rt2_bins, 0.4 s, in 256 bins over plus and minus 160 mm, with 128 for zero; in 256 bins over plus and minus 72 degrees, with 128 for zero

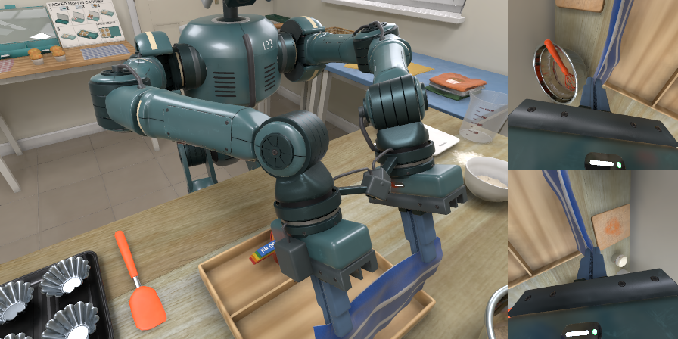R 712 -147 192, 51 6 -86, 85 13 51, 2. L 685 21 191, 50 6 -86, -86 -12 -50, 2. Base. Camera 822 -299 528, -73 33 -60, 42 91 -1

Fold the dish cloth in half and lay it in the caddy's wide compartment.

0 120 128 80 129 130 128 242 120 127 81 127 129 128 243 128 128 128
